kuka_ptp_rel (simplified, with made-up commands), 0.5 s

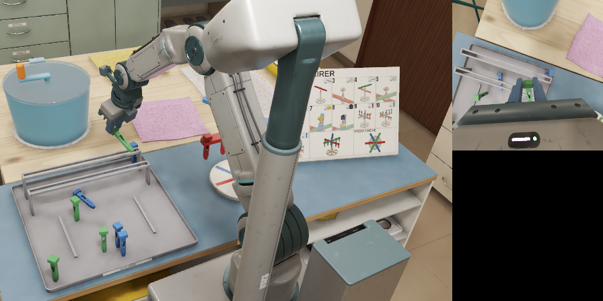R joints -6 33 3 98 0 26 -13, 666 95 1025, 38 8 -92, 36 -93 6, 21. Torso joints 588. Base. Camera -498 534 1901, 65 -46 -60, -51 -85 10

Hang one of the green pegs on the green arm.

PTP_REL {A1 -31.63, A2 -7.65, A3 -37.73, A4 18.93, A5 -1.69, A6 -19.01, A7 31.46}
GRIP(0.0)
